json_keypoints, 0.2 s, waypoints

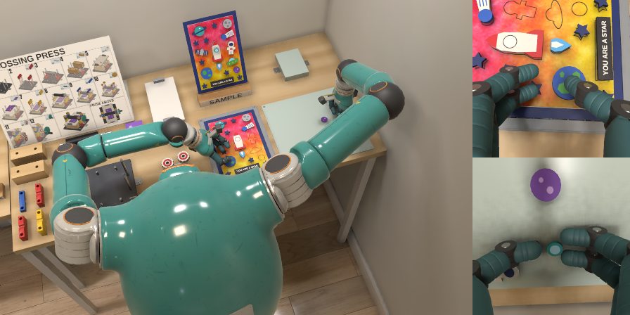R 412 -567 -2, 1 -1 -100, 100 1 1, 17, tips 0 -18 129, 12 16 130, -12 16 130. L 362 -157 36, 1 -59 -81, -100 -1 -1, 26, tips 0 22 145, 12 -21 146, -12 -21 146. Base. Camera -483 -23 1381, 52 -10 -85, -26 -96 -4
{"right": {"points": [411.1, -566.6, 118.5, 394.0, -567.5, -1.7, 430.9, -567.0, -1.3], "thumb": [0.0, -17.6, 128.6], "index": [11.5, 16.2, 130.0], "middle": [-11.5, 16.4, 130.1]}, "left": {"points": [360.3, -86.3, 132.7, 339.0, -157.2, 35.5, 384.9, -156.8, 36.0], "thumb": [0.0, 22.1, 145.3], "index": [11.5, -20.7, 146.4], "middle": [-11.5, -21.1, 145.7]}, "base": [0.0, 0.0, 0.000]}

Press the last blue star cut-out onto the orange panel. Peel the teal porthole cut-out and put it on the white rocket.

{"right": {"points": [411.2, -567.6, 115.2, 397.8, -568.4, -5.0, 427.1, -567.9, -4.7], "thumb": [0.0, -13.5, 129.6], "index": [11.5, 12.5, 130.9], "middle": [-11.5, 12.8, 131.0]}, "left": {"points": [360.8, -86.2, 127.7, 338.1, -156.3, 30.2, 384.6, -155.9, 30.2], "thumb": [0.0, 22.3, 145.1], "index": [11.5, -21.4, 146.3], "middle": [-11.5, -21.1, 147.7]}, "base": [0.2, -0.1, 0.000]}
